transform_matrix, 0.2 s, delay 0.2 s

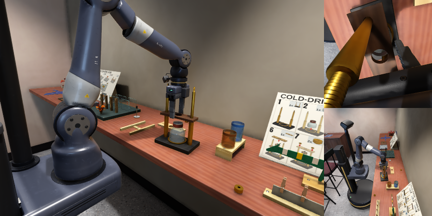R 434 -108 140, 0 0 -100, 99 11 0, 62. Base. Camera -145 -534 360, 72 64 -27, 67 -74 4
matrix: -0.109 0.994 0.001 0.434 0.994 0.109 0.001 -0.108 0.001 0.001 -1.000 0.140; gripper: 0.062
base: 0.000 0.000 0.000

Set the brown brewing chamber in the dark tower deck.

matrix: -0.109 0.994 0.002 0.433 0.994 0.109 0.001 -0.108 0.001 0.002 -1.000 0.151
